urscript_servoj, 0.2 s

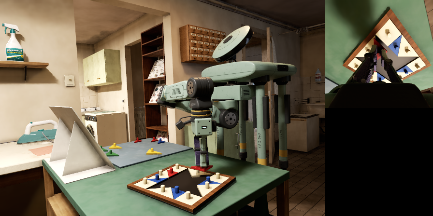R joints 18 111 -86 92 -69 94 108, 678 264 65, 0 -1 -100, 55 84 -1, 9. Torso joints 580. Base. Camera 1194 773 294, -58 -81 -6, -81 58 -5
servoj([0.3211, 1.9325, -1.4953, 1.6093, -1.2035, 1.6371, 1.8931])
rq_move(237)
set_torso([0.580])
set_base([0.000, 0.000, 0.0000])

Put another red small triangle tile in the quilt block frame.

servoj([0.3136, 1.9335, -1.5016, 1.6017, -1.2099, 1.6285, 1.9103])
rq_move(255)
